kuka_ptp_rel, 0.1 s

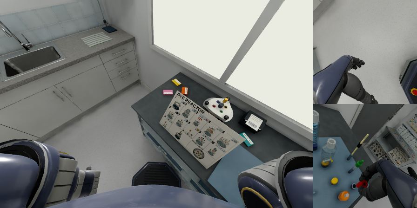R joints -18 -38 121 74 32 -57 0, -181 -652 930, 0 0 -100, -27 -96 0, 12, tips 15 30 124, 24 56 125, 7 60 125, -10 42 56, -22 42 51. L joints 96 17 0 22 -7 -34 -33, 28 467 595, -38 -44 -81, -38 -73 57, 96, tips 15 12 123, 21 -106 124, 4 -106 125, -13 -107 122, -28 -104 102. Torso joints 720. Base. Camera 101 2 1570, 57 2 -82, 4 -100 0

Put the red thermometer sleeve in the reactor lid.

R: PTP_REL {A1 2.22, A2 3.13, A3 -1.68, A4 6.06, A5 -3.74, A6 -3.40, A7 2.87}
R: GRIP(0.0)
